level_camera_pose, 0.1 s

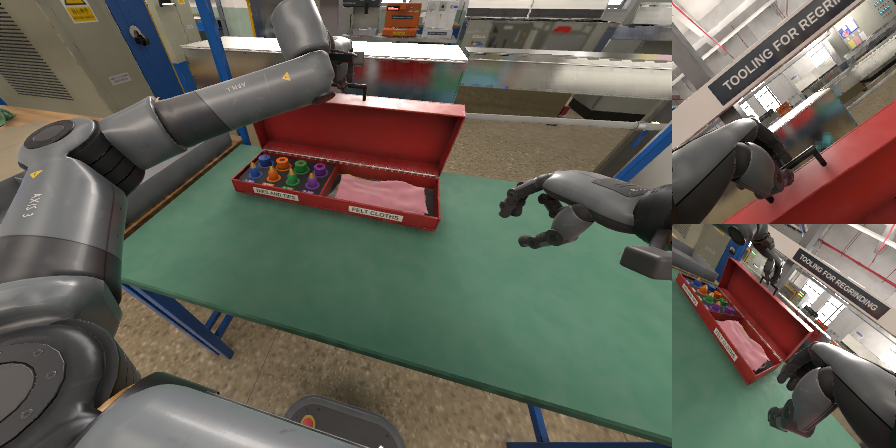R 291 254 246, -3 95 31, -12 -31 94, 34, tips 17 22 123, 26 72 124, 6 72 124, -13 40 67. L 21 155 626, 18 86 48, -25 51 -82, 5, tips 17 -41 123, 25 -62 124, 6 -62 124, -14 -42 56. Base. Head 14 46. Camera 423, 0 72 70, 100 0 0
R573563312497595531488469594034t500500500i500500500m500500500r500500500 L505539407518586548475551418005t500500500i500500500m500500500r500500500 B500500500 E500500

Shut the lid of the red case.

Rr500500499 L503539402518584551477554419000t502484494i499507498m500510496r500501500
